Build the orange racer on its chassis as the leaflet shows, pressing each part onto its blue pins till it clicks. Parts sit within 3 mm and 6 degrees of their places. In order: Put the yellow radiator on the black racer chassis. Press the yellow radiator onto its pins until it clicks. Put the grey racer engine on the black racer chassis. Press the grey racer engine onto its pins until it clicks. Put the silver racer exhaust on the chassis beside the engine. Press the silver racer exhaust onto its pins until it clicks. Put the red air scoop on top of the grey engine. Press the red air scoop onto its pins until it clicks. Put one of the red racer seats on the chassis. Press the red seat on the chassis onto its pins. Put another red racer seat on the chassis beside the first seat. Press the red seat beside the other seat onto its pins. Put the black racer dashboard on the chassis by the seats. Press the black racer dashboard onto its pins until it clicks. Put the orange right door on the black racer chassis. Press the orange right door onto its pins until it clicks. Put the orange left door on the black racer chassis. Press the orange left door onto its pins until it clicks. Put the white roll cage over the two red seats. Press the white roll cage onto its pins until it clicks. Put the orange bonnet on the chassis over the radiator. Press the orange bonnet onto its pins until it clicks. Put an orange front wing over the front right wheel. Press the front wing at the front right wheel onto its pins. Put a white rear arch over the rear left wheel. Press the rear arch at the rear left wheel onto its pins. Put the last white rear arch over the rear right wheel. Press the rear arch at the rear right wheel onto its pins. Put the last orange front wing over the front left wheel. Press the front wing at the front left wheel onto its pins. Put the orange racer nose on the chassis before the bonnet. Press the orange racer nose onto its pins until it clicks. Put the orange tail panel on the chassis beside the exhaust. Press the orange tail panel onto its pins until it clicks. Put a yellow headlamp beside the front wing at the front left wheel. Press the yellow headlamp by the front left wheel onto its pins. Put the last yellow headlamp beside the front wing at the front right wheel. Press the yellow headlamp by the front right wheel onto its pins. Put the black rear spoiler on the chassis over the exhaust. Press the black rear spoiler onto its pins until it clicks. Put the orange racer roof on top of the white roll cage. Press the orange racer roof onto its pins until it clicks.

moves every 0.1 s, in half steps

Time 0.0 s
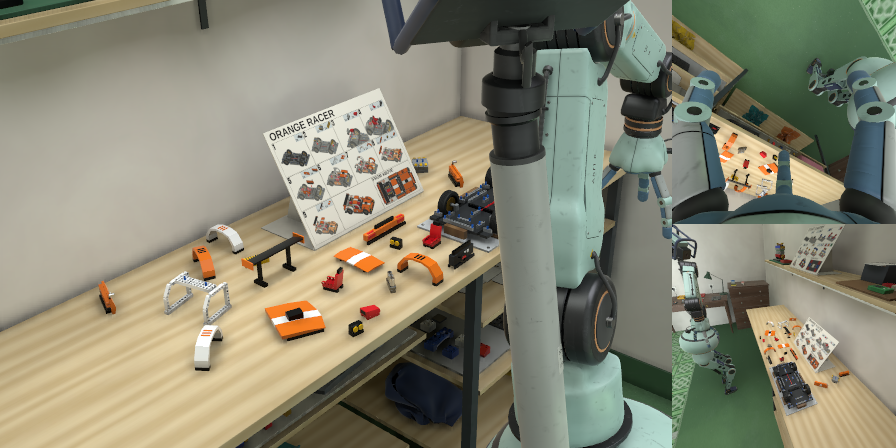C527 R626659568499600500447500415142t500418647i571541647m429541647e577560505

hold
B500499502
B499497506
B497494512
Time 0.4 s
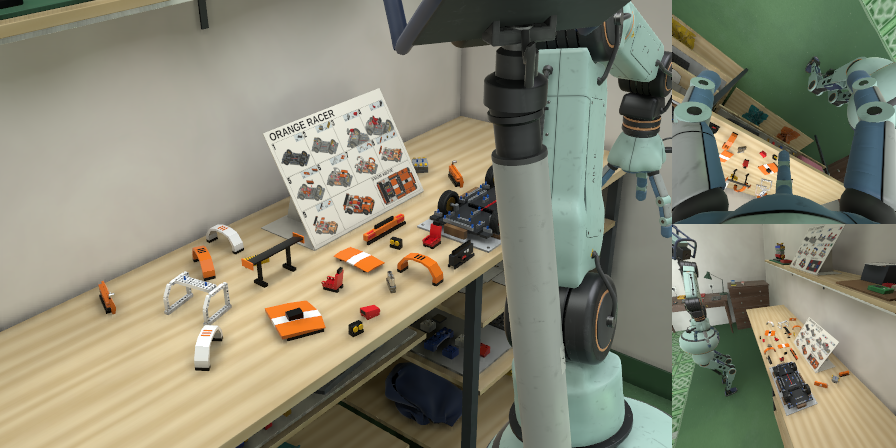C527 R625659569499600500448500415142t500418647i571541647m429541647e577560506

B496490518
B494487524
B493484530
B493481535
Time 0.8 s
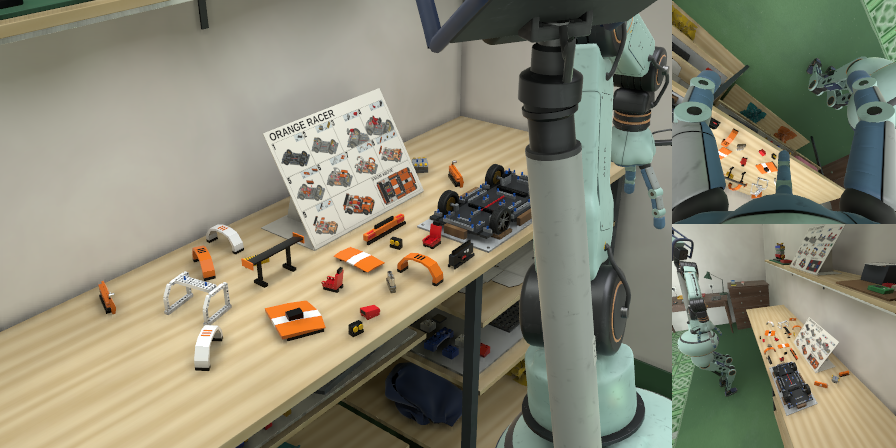C527 R623659577499600500455500411142t500418647i571541647m429541647e580560510

B492478540
B491476545
B490474550
B489471554
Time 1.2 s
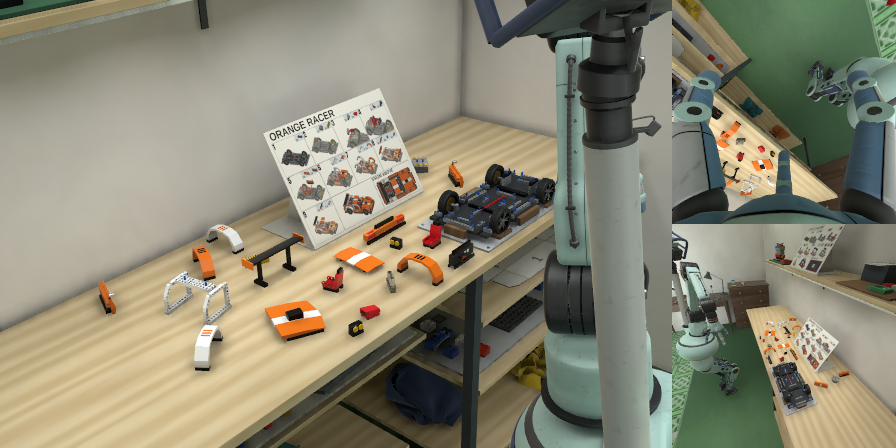C527 R617659592499600500468500405142t500418647i571541647m429541647e584560518

B488469558
B487467562
B487465565
B487463567
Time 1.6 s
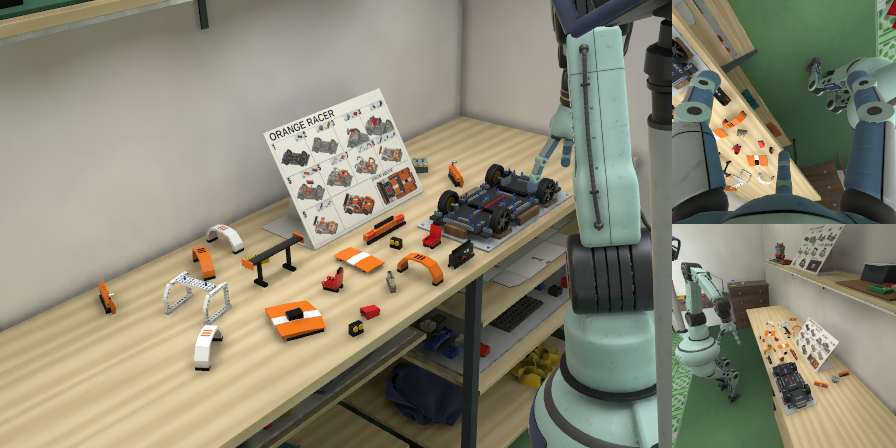C527 R607659610499600500487500401142t500418647i571541647m429541647e588560531

B486462570
B486462571
B486461573
B486460574
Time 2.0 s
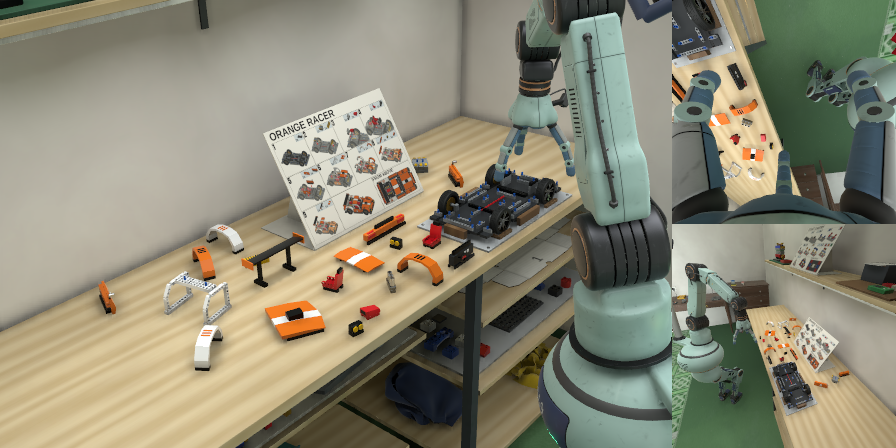C527 R590659628499600500509500400142t500418647i571541647m429541647e590560546

B486460574
B486460574
B485460574
B486461573
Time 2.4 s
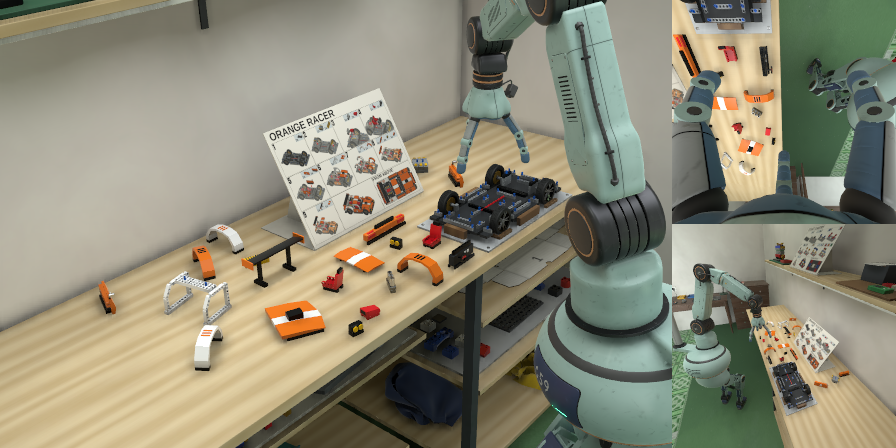C527 R572659640499600500529500404142t500418647i571541647m429541647e588560562

B486462570
B487464567
B487465565
B488467562
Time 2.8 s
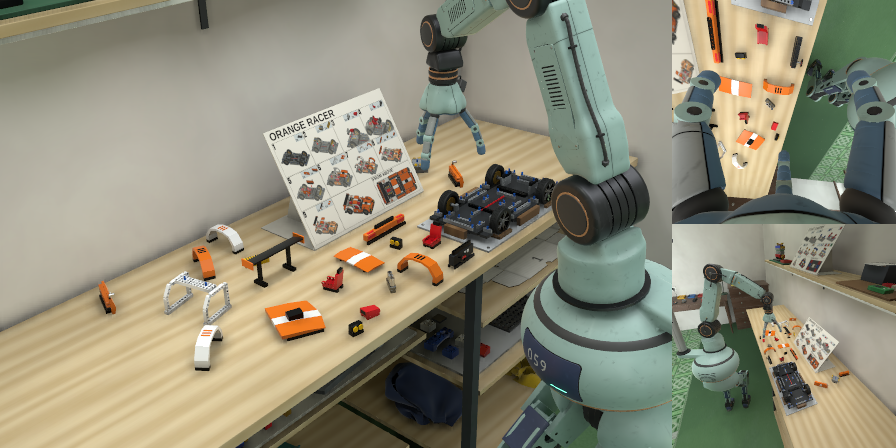C527 R549659650500600500550500414142t500418647i571541647m429541647e583560576

B488468559
B489470556
B489472552
B490475546
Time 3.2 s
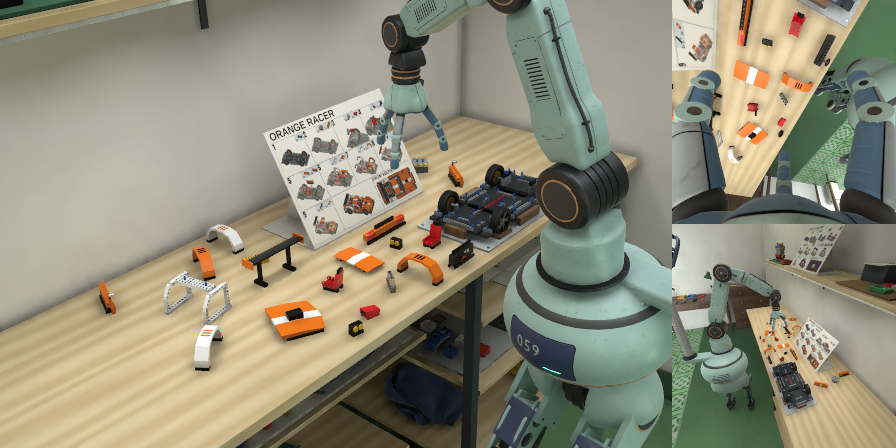C527 R533659653500600500563500422142t500418647i571541647m429541647e576560587

B491478541
B493481537
B494484532
B494487525
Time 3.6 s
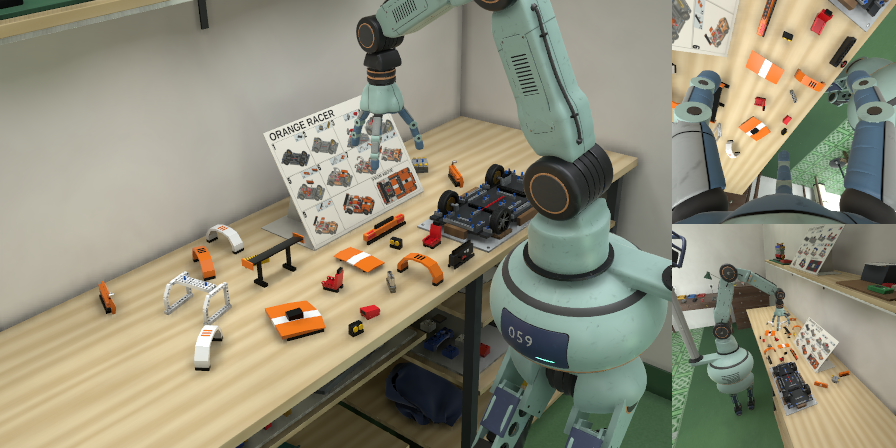C527 R519659654500600499572500431142t500418647i571541647m429541647e571560593

B495490519
B497492514
B498496508
hold
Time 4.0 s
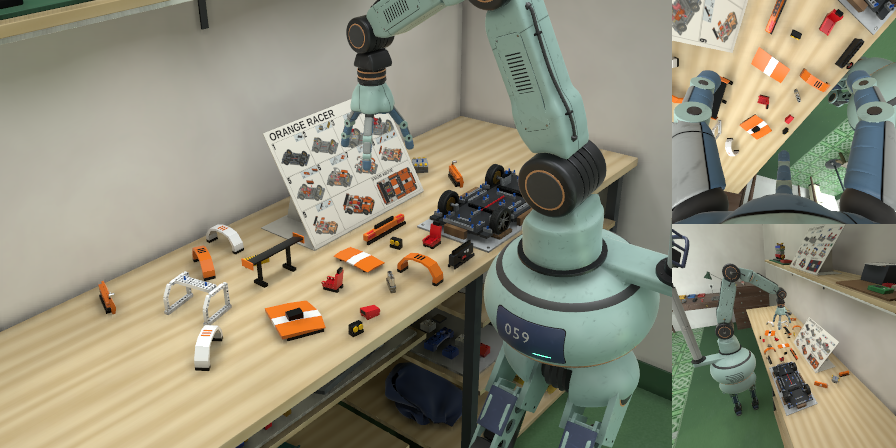C527 R515659654500600499574500433142t500418647i571541647m429541647e569560595

hold
hold
hold
hold
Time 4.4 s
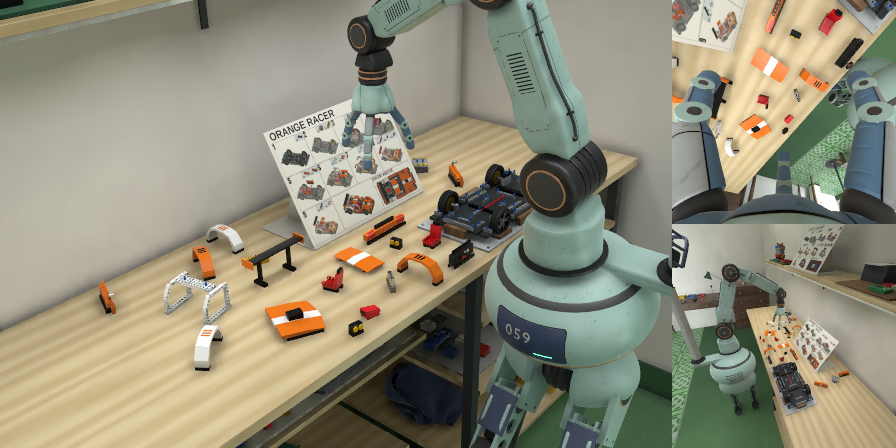C527 R516659654500600499574500433142t500418647i571541647m429541647e569560595

hold
hold
R519492522500496500500
R534486542500486500500t500505500i495497500m505497500
R523494544500462500500t500512500i490494500m510494500
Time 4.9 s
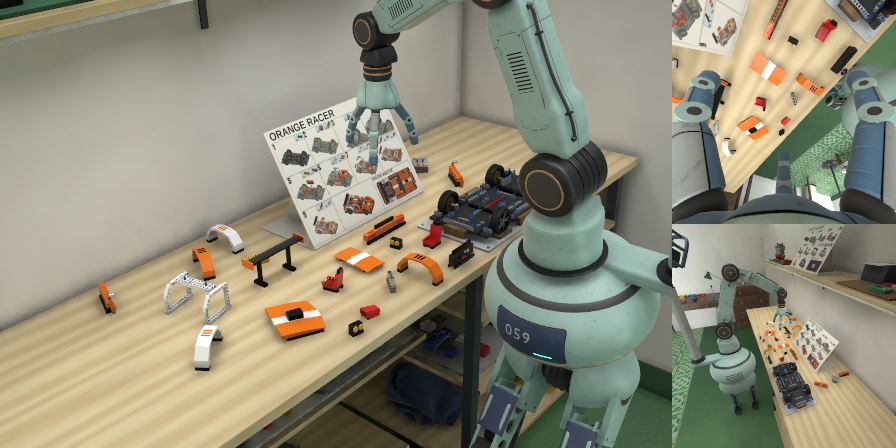C527 R519658658499600499577500437142t500419647i570540647m430540647e570559597

R502506532500438500500t500511500i490494500m510494500
R479518515500424500500t500509499i491495499m509495499
R468522504502420501500t500506500i491495500m509495500
R463524498502420501500t500505500i490495500m510495500
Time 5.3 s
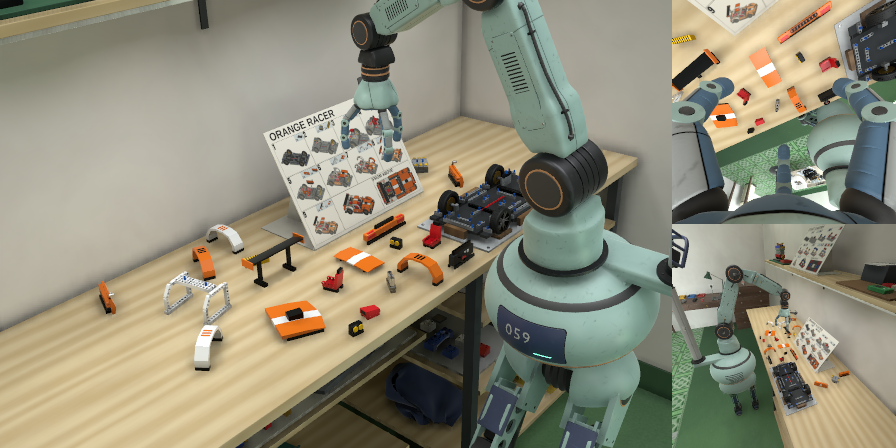C527 R516661663500600499599500485116t500433647i557533647m443533647e566561601

R464524496500420500500t500506500i490494500m510494500
R464526496500420500500t500507500i490494500m510494500
R464526496500420500500t500508500i490494500m510494500
R463524498500420500500t500508500i490494500m510494500
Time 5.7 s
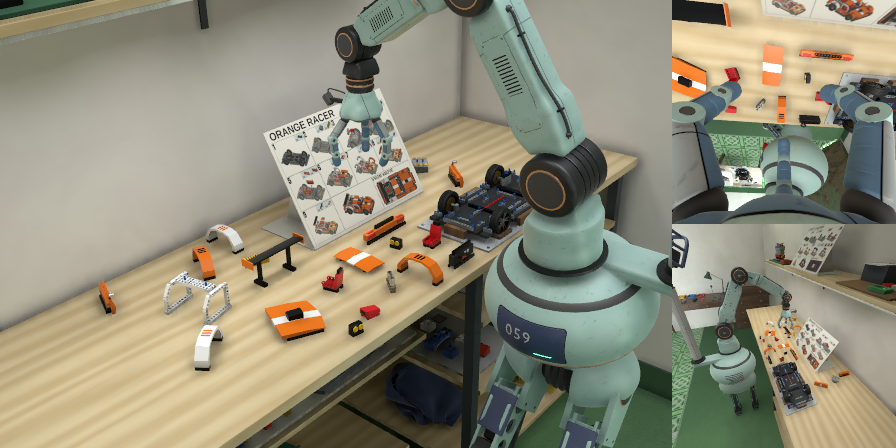C527 R508666662500600499589500545092t500441647i545526647m455526647e561565604

R463524498499418502500t500508500i490494500m510494500
R463524498499418502500t500509500i490494500m510494500
R464526496500420500500t500509500i489494500m511494500
R462526496500420500500t500511500i489494500m511494500
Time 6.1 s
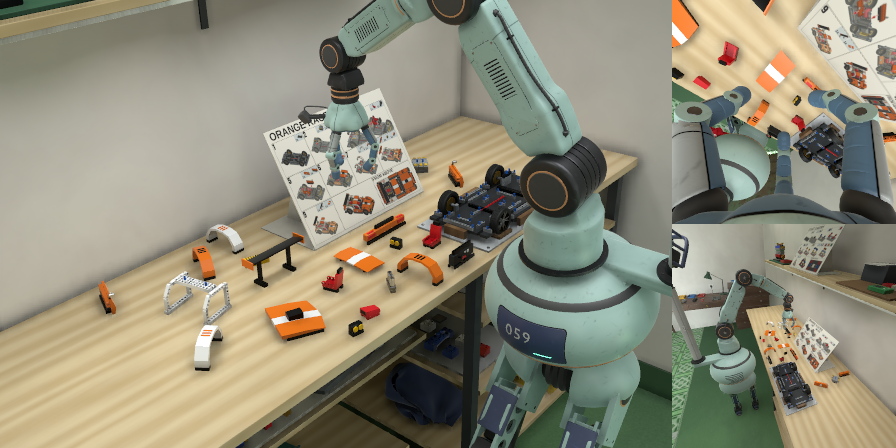C527 R500672661500600499547500588066t500452647i533519647m467519647e555568607

R464526496499418502500t500512500i490494500m510494500
R463524498499420502500t500512500i495497500m505497500
R463524498500420500500t500512500i496498500m504498500
R464524496500418500500t500503499i498499499m502499499
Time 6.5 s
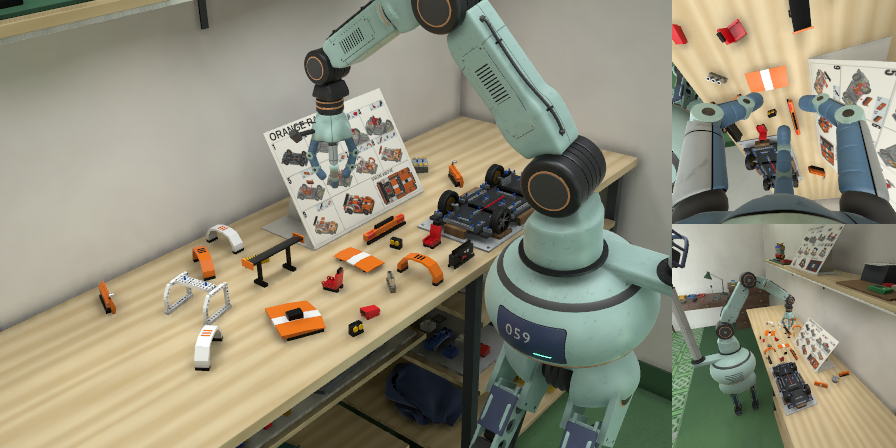C527 R492677661500600499487501599043t500467647i524514647m476514647e549573609

R464524496499418502500t500509497i485492494m514492494
R464524496499420502500t500505500i499500500m501500500
R463526498500420500500t500503501m498501501
R463526498500420500500i505503502m495502502
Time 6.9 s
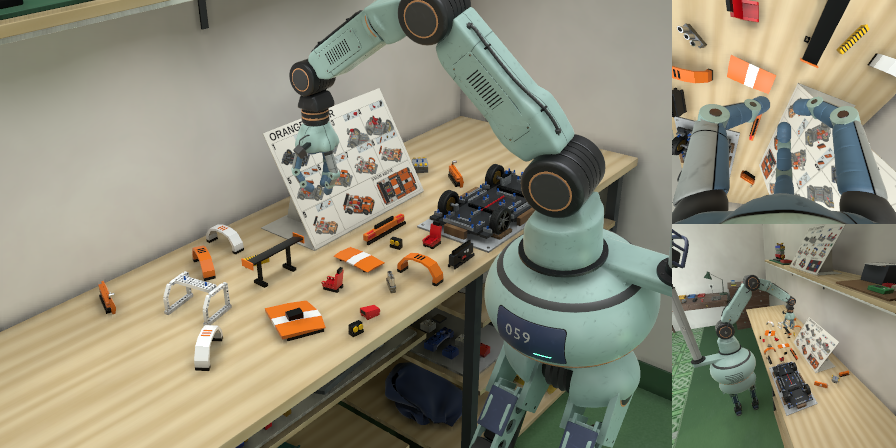C527 R485682660500600499438501578029t500473646i518511645m482511645e543578611

R464524496499420502500t500501500i503501501m497501501
R464524496499420502500
R463524498502418501500
R463526498502418501500m499501500
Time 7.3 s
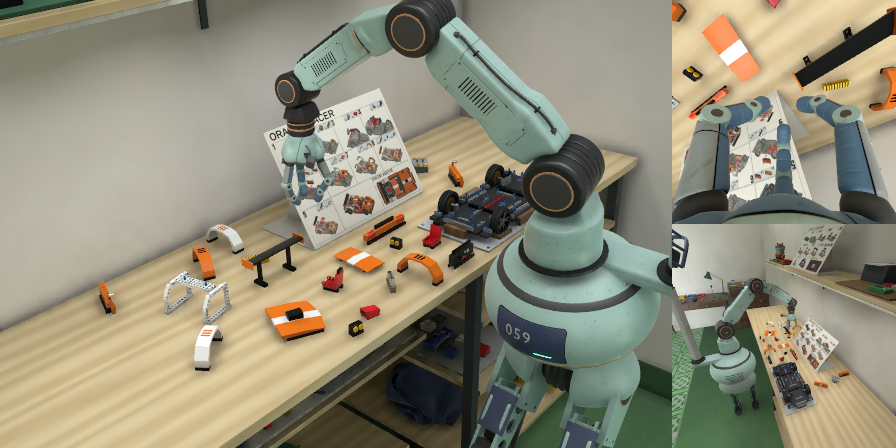C527 R476688659500600500402500520035t500474646i522512647m478512647e537584613

R464526496500420500500
R464524496500420500500
R463524498500420500500
R463524498500418500500
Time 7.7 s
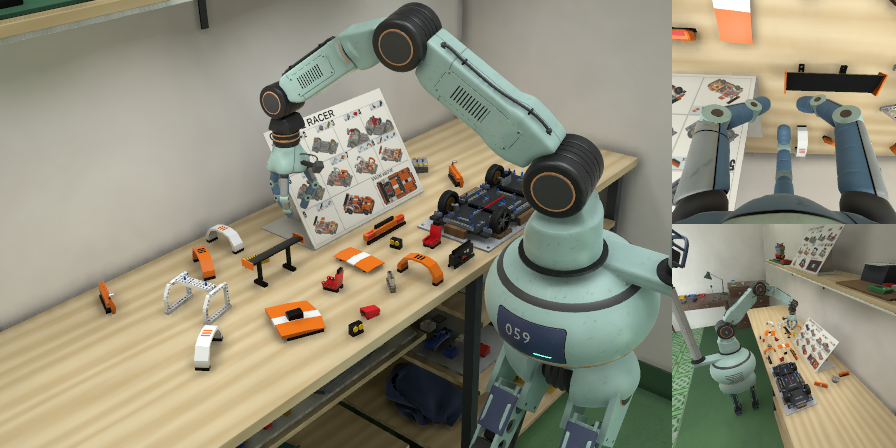C527 R469693659500600500406500467036t500474646i522512647m477513646e531591615

R463524498499418502500
R464524496499420502500
R464524496500420500500
R463526498500420500500
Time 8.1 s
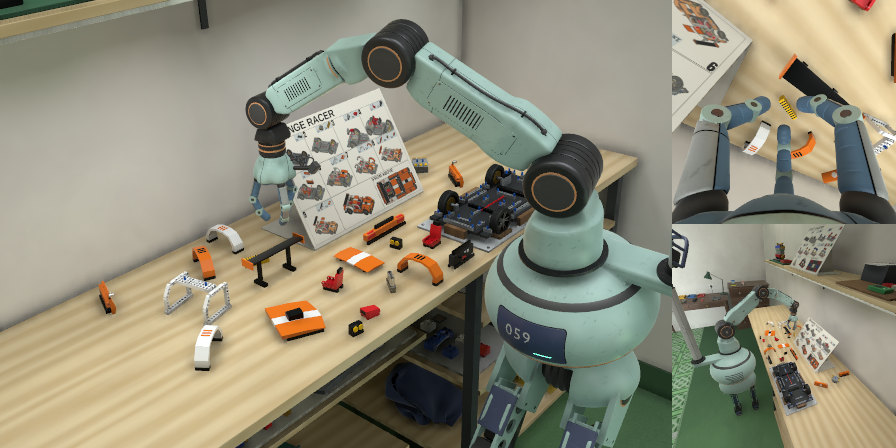C527 R460699658500600499449500414036t500474646i522512647m477513646e526599616

R463526498500420500500
R464524496500420500500
R462524496499420502500
R464524496499424502500
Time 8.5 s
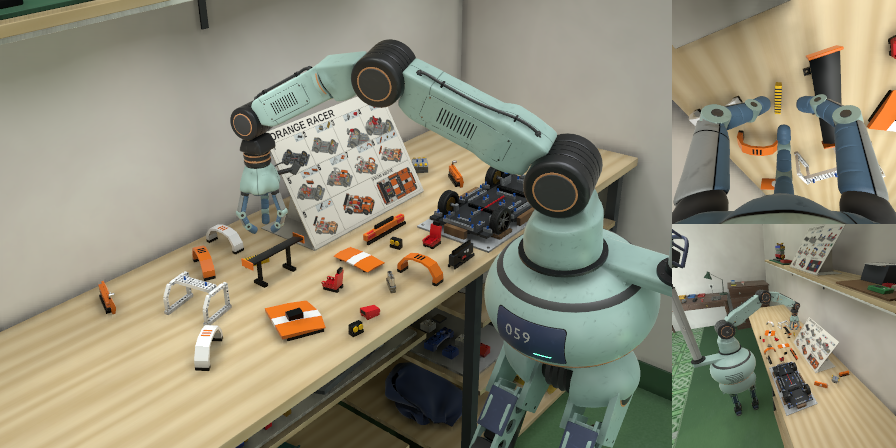C527 R451705657501600499508499400036t500474646i522512647m477513646e521608618

R469524500501432502500
R477530500502450501500
R488534499500470500500
R494522498
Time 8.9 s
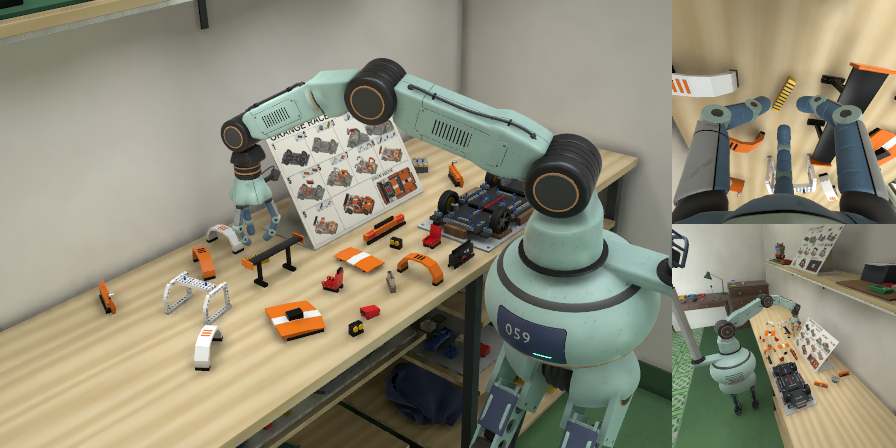C527 R446712657501600500545500411036t500474646i522512647m477513646e517617618

R498506499
hold
R500500500500500500500
hold
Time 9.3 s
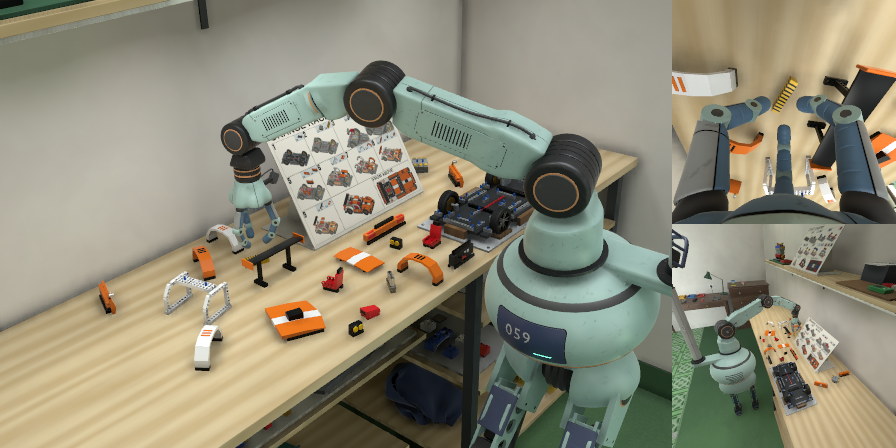C527 R446712657500600500546500411036t500474646i522512647m477513646e517617618

R500504500
R502524499
R505546497t500504500i496498500m504498500
R502552499
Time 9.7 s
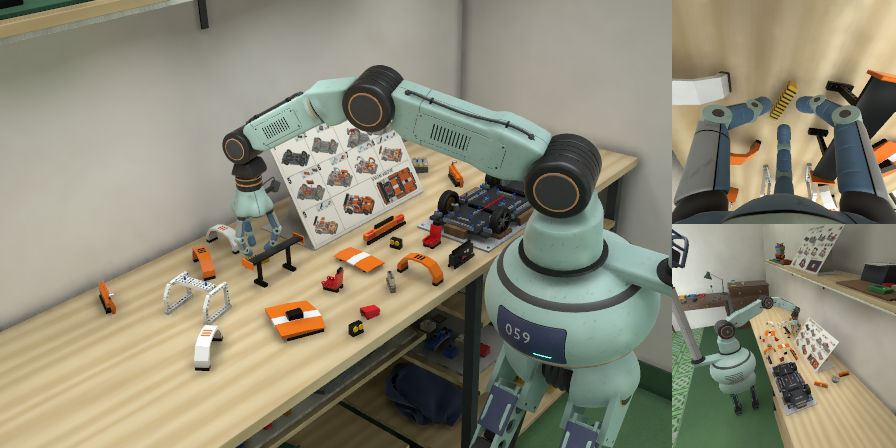C527 R447719657500600500546500411032t500476646i520512647m479512647e516619619

R501546498t500504500i495498500m504498500
R500526500t500504500i495497500m504498500
Rt500504500i496497500m504498500
R500500500t500504500i495497500m504497500
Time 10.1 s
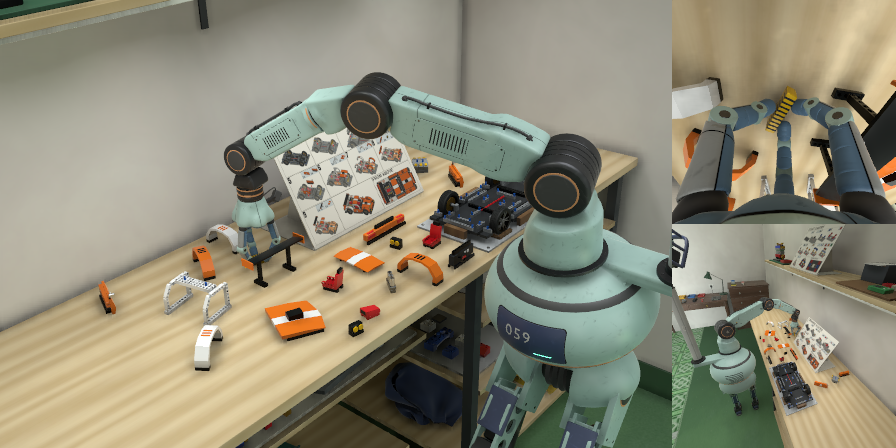C527 R447724657500600500546500411021t500481646i515509647m483510647e515623619

R500500500t500504500i495497500m504497500
Rt500504500i495497500m504497500
Rt500499500i499499500m505497500
Rm505497500
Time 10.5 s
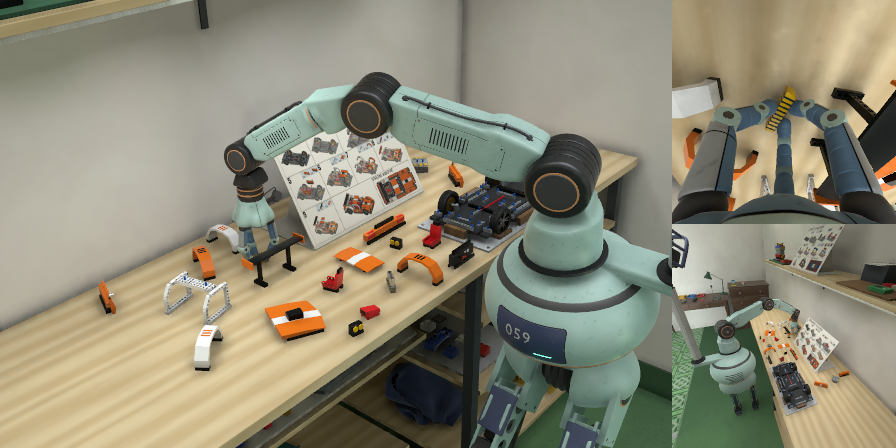C527 R447724657500600500546500411016t500481647i512507648m487508647e515623619

Rm506496499
Ri500500499m506496499
R500498500m506496499
R500480500i498499499m502499499
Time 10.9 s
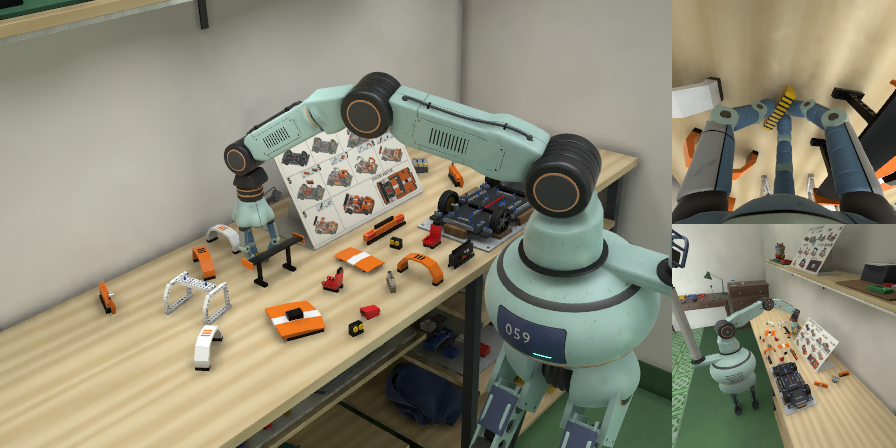C527 R447723657500600500546500411013t500480647i512507646m492505648e515623619

R500462500t500510496i489493494m510494493
R500458500t500518491i480488487m519488485
R500462500t500522488i476486482m524484479
R500478500i479487485m522485482
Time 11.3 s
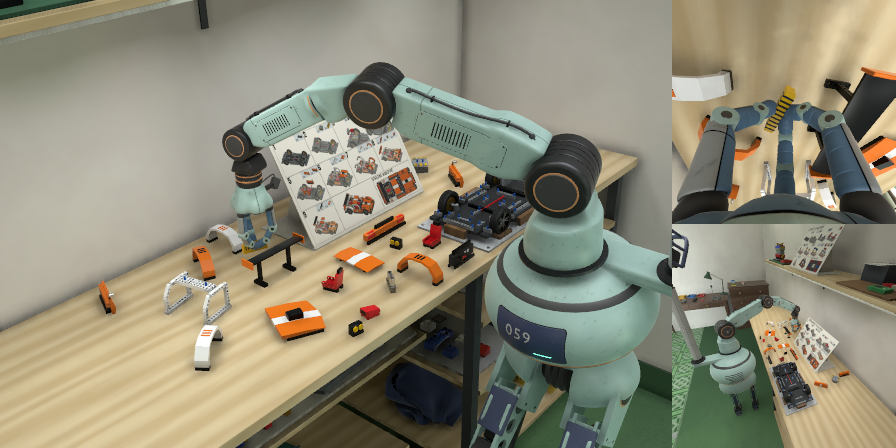C527 R446715657500600500546500411006t500483646i506505644m495505645e517618618

R500492500i479487484m521485483
hold
Rm522485482
R500496500
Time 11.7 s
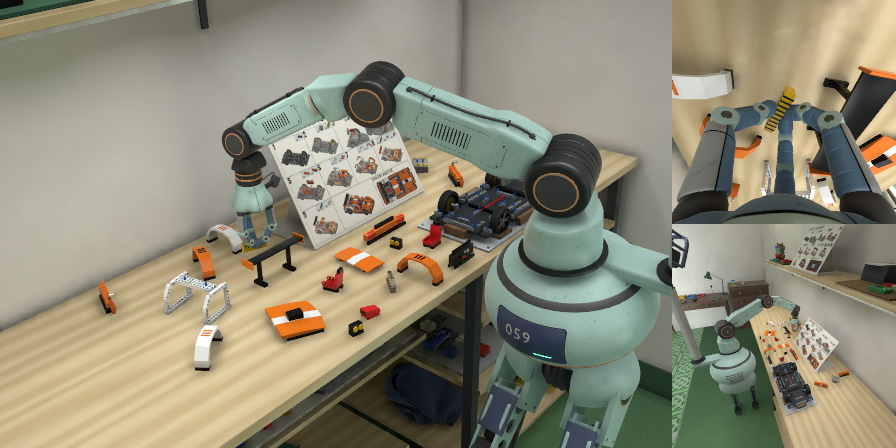C527 R447714657500600500546500411005t500483646i506505644m495505645e517617618

R500476500500504500500
R502450501500510500500t500520490
R511422505502516501500
R524406511502522501500
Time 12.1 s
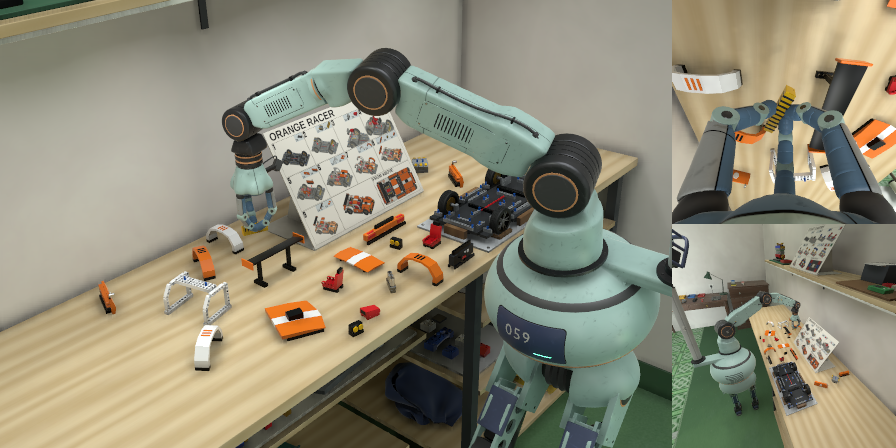C527 R448701658500600501537501407005t500483646i506505644m495505645e519611617

R549416524500524500500
R578440540501522498500
R596462551501520498500
R601478555501518498500
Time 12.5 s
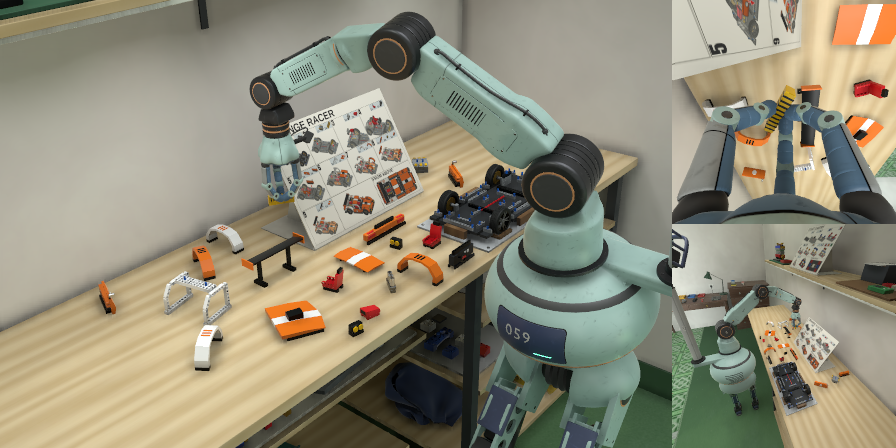C527 R463690665500600501523501403005t500483646i506505644m495505645e529595618

R606486554501518498500
R606488554501518498500
R606488554501516498500
R605488556502516499500
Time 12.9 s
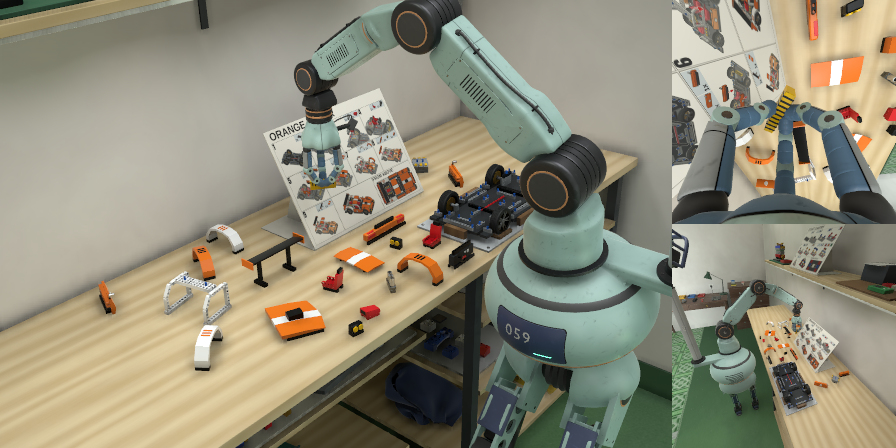C527 R486687677501600501510501401005t500483646i506505644m495505645e541584622

R603486555502516499500
R604486553501518498500
R606488554501518498500
R605488556501516498500
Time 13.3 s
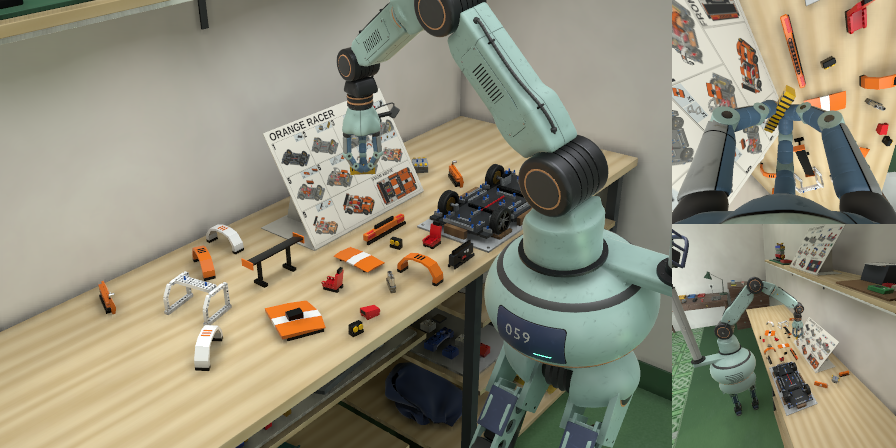C527 R509684689501600502497502400005t500483646i506505644m495505645e552578625

R605490556502518499500
R604494553502518499500
R606496552501518498500
R606500552501518498500
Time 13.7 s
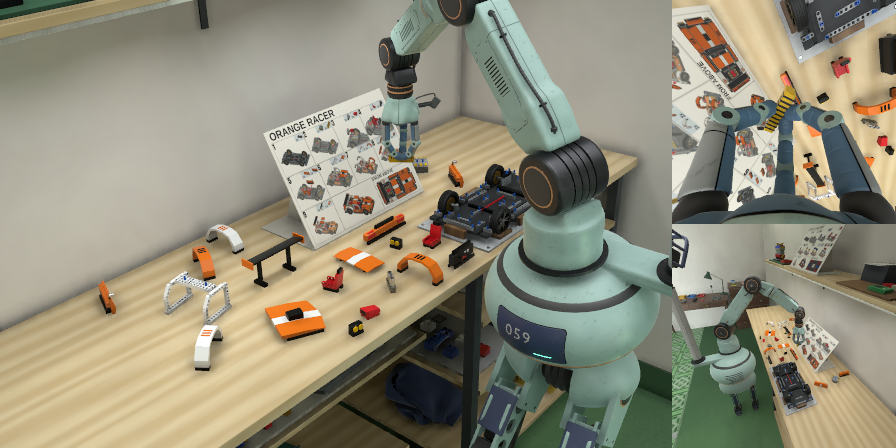C527 R536682703501600502481503402005t500483646i506505644m495505645e562575631

R607506550502518499500
R607510550502518499500
R605512547502520499500
R607516548502520499500
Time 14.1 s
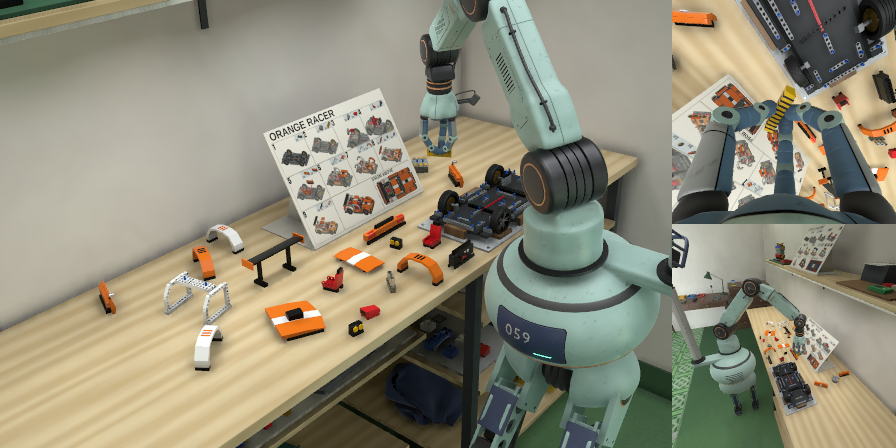C527 R560685713502600503467504406005t500483646i506505644m495505645e572575638

R605518547502520499500
R607518548502520499500
R607518548502518501500
R605518547502518501500
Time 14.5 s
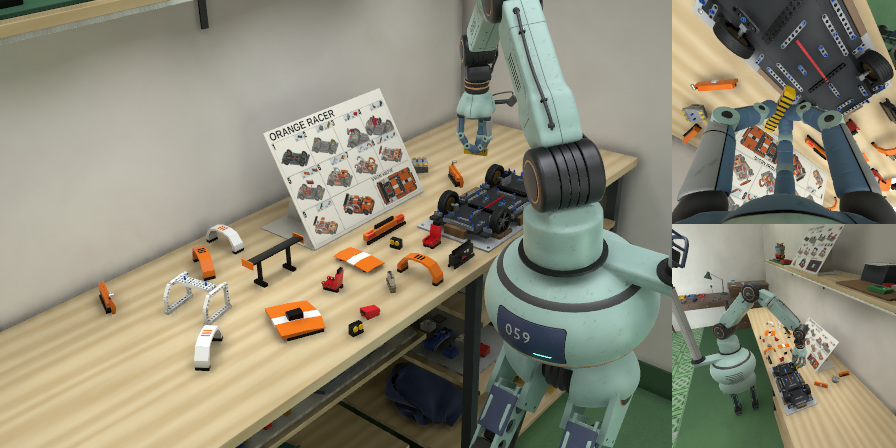C527 R583689724502600504454504411005t500483646i506505644m495505645e583579646

R607518548502520499500
R605520547502520499500
R600526544502520499500
R591538539502522499500
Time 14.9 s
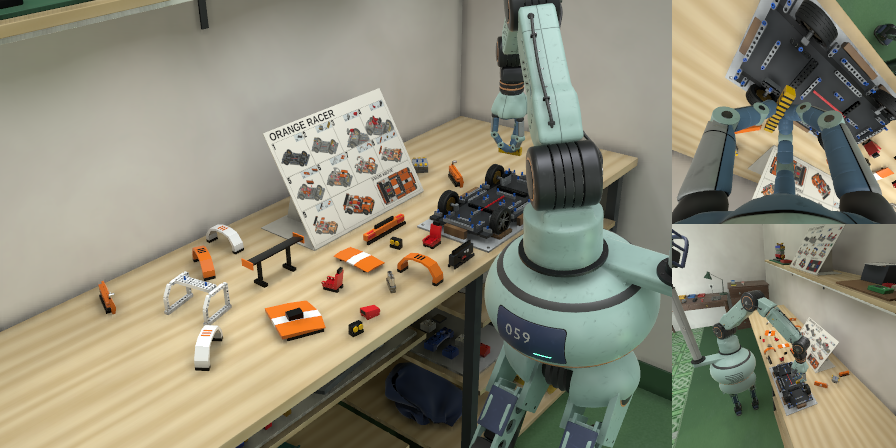C527 R606694734503600505440505420005t500483646i506505644m495505645e595586655

R570558532502522499500
R546572521502520499500
R522566510502514501500
R505550504502510501500
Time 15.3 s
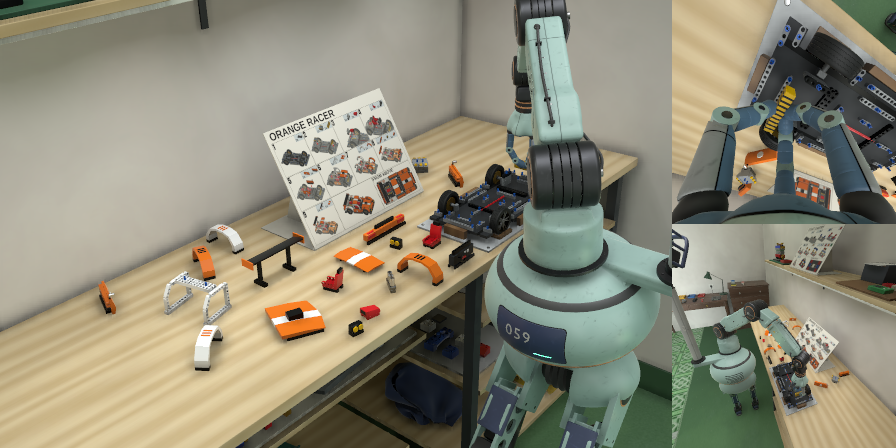C527 R615708738503600505430506428005t500483646i506505644m495505645e602596663

R500528500
hold
hold
R500500500
R500502500
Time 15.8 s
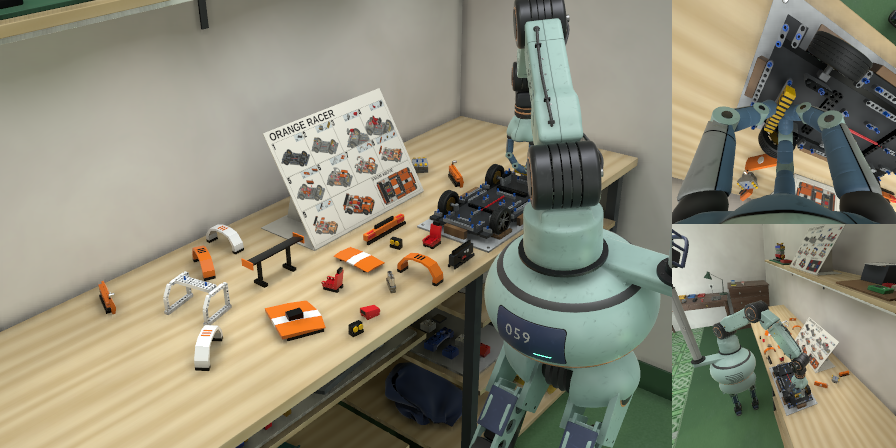C527 R615710738503600505429506429005t500483646i506505644m495505645e602597664

R502514499
R504524499498502501500
R504522499
R502516501
